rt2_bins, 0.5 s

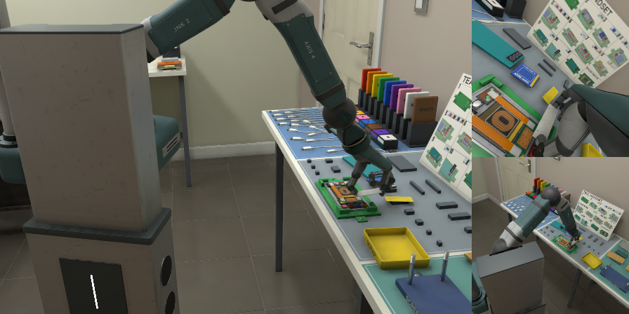R 235 -545 40, -3 11 -99, 28 -95 -11, 36, tips 15 12 116, 15 82 117, 6 43 68. Base. Camera -832 -452 573, 90 20 -38, 21 -98 -3

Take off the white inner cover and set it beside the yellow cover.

0 119 72 128 132 129 118 162 128 128 128 128 128 128 128 128 128 128 128 128
